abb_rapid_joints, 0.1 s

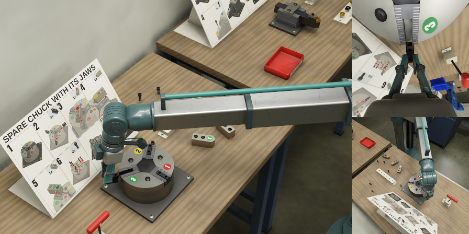R joints 49 88 248 227 4 -77 -19, 710 -724 106, 18 -10 -98, 50 87 0, 12. Torso joints 687. Base. Camera 1376 56 1390, -55 -43 -72, -61 79 -1
MoveAbsJ [48.5,88.3,248.2,227.2,3.9,-76.9,-19.2], vmax, fine, tool0;
g_MoveTo 11.6;
Set_torso [687.0];
Set_base [0.0,0.0,0.0];

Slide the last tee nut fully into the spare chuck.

MoveAbsJ [48.7,88.3,246.1,225.1,4.0,-77.0,-19.3], vmax, fine, tool0;
g_MoveTo 0.0;
